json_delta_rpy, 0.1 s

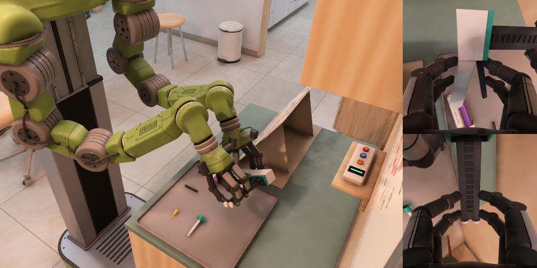R 595 -31 918, 60 -4 -80, 78 -14 60, 25, tips 18 -20 146, 18 21 146, -18 21 146, -18 -20 146. L 575 92 883, 57 -22 -79, -24 -97 10, 34, tips 18 25 146, 18 -25 146, -18 -33 146, -18 33 146. Base. Camera 850 -582 1597, -43 66 -61, 83 55 0

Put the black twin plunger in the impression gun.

{"right": {"position": {"x": 1.0, "y": 5.0, "z": 0.0}, "grip": 0.08}, "left": {"grip": 0.15}}
